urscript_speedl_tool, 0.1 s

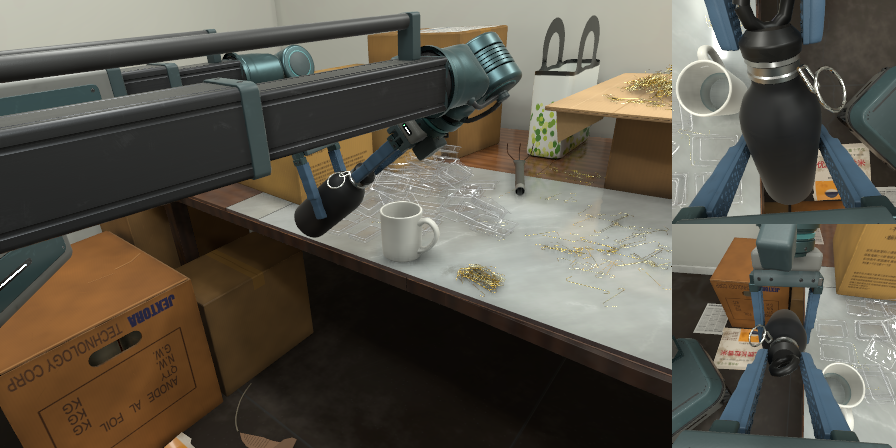R 33 233 679, -60 65 47, 65 5 76, 37. L -30 306 729, 23 96 -18, -62 0 -78, 68. Camera 441, -4 43 90, 100 9 0

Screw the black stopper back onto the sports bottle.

speedl(in_tool([-0.001, 0.005, -0.009, 0.09, 0.01, 2.18]), a=5) # right
rq_move(173) # right
speedl(in_tool([0.000, 0.000, 0.000, 0.00, 0.00, 0.00]), a=5) # left
rq_move(73) # left
